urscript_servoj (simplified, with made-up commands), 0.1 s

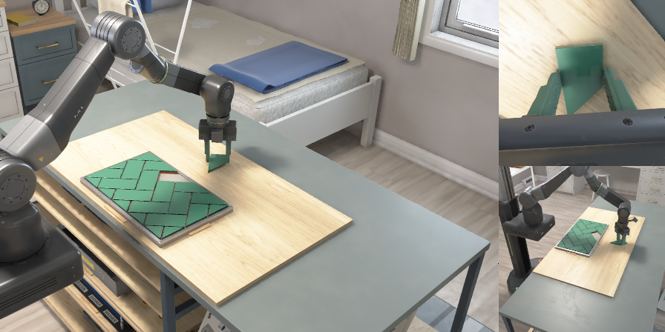R joints -8 63 56 0 60 -38, 716 28 31, 0 0 -100, 72 -70 0, 49. Torso joints 457. Base. Camera -312 -1179 970, 59 62 -52, 73 -68 3
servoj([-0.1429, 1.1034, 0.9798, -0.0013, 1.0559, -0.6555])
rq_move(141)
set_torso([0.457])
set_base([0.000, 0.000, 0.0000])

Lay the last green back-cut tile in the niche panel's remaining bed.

servoj([-0.1428, 1.0777, 0.9779, -0.0012, 1.0833, -0.6557])
rq_move(152)
set_base([0.000, 0.000, -0.0001])
